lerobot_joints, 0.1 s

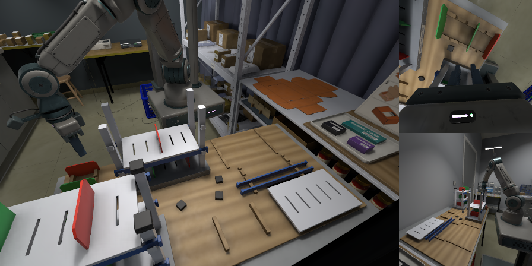R joints 33 32 -34 98 23 56 -8, 346 -436 1025, 3 0 -100, -92 -38 -3, 24. Torso joints 556. Base. Camera 881 -272 1420, -70 33 -63, 44 90 -1
{"j1.pos": 32.9, "j2.pos": 31.9, "j3.pos": -33.6, "j4.pos": 97.9, "j5.pos": 22.9, "j6.pos": 56.2, "j7.pos": -7.6, "grip.pos": 22, "t1.pos": 555.8, "forward.pos": 0.0, "left.pos": 0.0, "turn_left.pos": 0.0}

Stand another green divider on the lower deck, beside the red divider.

{"j1.pos": 34.7, "j2.pos": 41.6, "j3.pos": -36.4, "j4.pos": 92.4, "j5.pos": 29.4, "j6.pos": 55.3, "j7.pos": 3.3, "grip.pos": 22, "t1.pos": 556.1, "forward.pos": 0.0, "left.pos": 0.0, "turn_left.pos": 0.0}
